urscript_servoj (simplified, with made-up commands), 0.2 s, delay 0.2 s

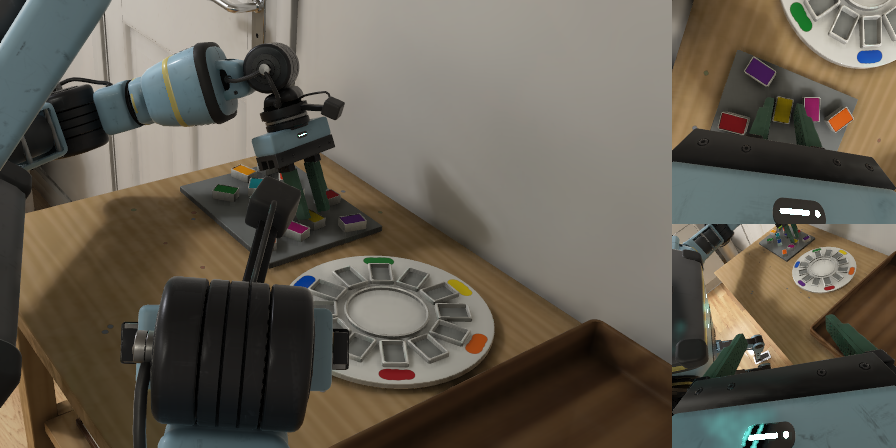R joints 105 56 -16 122 -57 91 -3, 388 -204 1088, 14 79 -60, 98 -19 -2, 110. L joints 104 60 -49 86 -86 89 -38, 599 379 858, 23 -39 -89, -87 -50 0, 29. Torso joints 262. Base. Camera 304 -690 1474, 26 83 -50, 96 -26 6
right: servoj([1.8383, 0.9758, -0.2712, 2.1272, -0.9928, 1.5797, -0.0605])
right: rq_move(0)
left: servoj([1.8066, 1.0507, -0.8586, 1.4995, -1.5040, 1.5480, -0.6611])
left: rq_move(187)
set_torso([0.262])
set_base([0.000, 0.000, 0.0000])

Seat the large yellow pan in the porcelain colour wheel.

left: servoj([1.7978, 1.0529, -0.8597, 1.5020, -1.5054, 1.5386, -0.6629])
set_base([0.000, 0.000, -0.0001])
